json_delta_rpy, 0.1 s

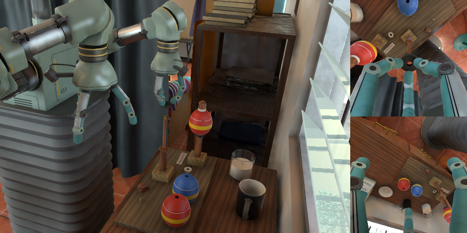R 389 -303 1239, 0 0 -100, 0 100 0, 142, tips 0 -82 147, 71 41 147, -71 41 147. L 470 -41 1207, 0 0 -100, -21 -98 0, 22, tips 0 19 146, 16 -11 146, -15 -9 146. Base. Camera 738 -867 1570, -25 87 -44, 95 30 5

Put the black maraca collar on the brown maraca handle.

{"left": {"position": {"x": -0.3, "y": 1.2, "z": -10.6}, "grip": 0.05}}
